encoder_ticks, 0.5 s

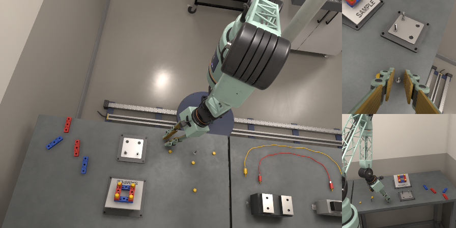R joints -69 57 143 32 -44 20, 351 482 42, 47 17 -87, 35 -94 1, 26. Torso joints 347. Base. Camera 443 903 1226, -7 -43 -90, -99 -8 12
1263,2693,3670,2417,1542,2277,26,347,0,0,2048

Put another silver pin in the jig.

1266,2692,3672,2408,1542,2284,0,347,0,0,2048
